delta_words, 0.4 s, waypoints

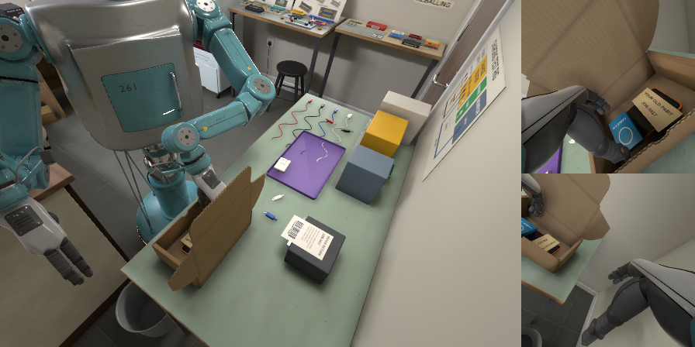R -339 492 205, 0 100 0, 74 0 -67, 96, tips 15 -12 123, 21 106 124, 4 106 125. L -78 576 367, 0 100 0, -84 0 55, 77, tips 16 -1 124, 21 -93 125, 4 -93 125. Base. Camera 644, 5 74 67, 100 -7 0

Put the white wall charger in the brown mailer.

R right 0 L left 16 up 48 away 20 cw 4t500500500i500501500m500500500 B500500500
